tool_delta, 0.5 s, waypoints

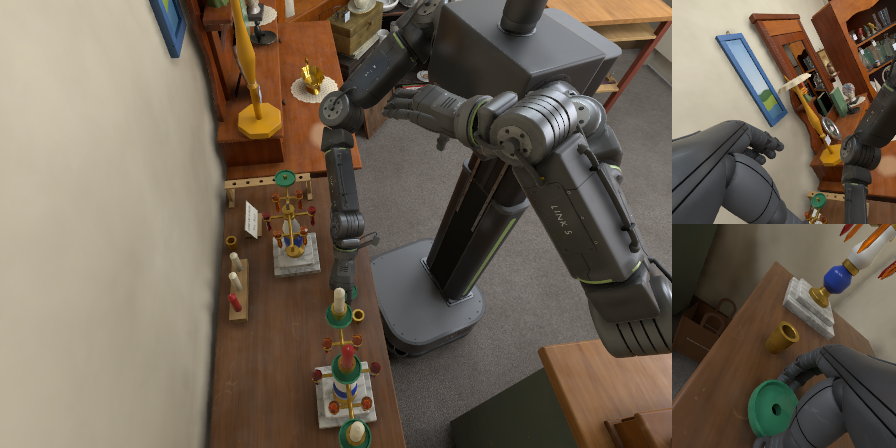R 30 936 442, 1 100 -1, -12 -1 -99, 52, tips 13 7 104, 20 71 106, 5 71 105, -8 34 55, -18 33 50. L 133 389 474, -16 88 45, 72 42 -56, 81, tips 13 10 103, 18 -89 104, 3 -90 105, -11 -90 102, -24 -88 86. Base. Camera 951, 0 81 58, 100 0 0

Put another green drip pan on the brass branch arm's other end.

R496502446500500500483t501513499i500493500m500493499r500500496l501500497 L500500500500500500500 B500500500
